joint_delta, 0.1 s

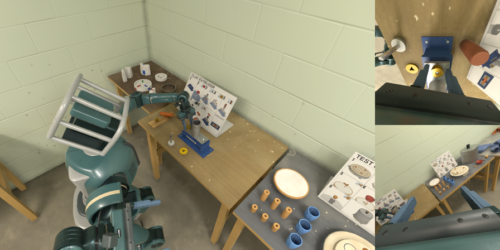R joints 121 127 -30 140 -58 87 37, 177 -377 451, 96 -2 -29, -8 -98 -20, 110. L joints 65 53 -57 90 -97 91 131, 516 282 105, 9 -22 -97, 99 16 5, 40. Torso joints 329. Base. Camera 165 -586 1022, 27 67 -70, 94 -35 2

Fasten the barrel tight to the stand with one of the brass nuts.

L495500507503496500661476 B500500500
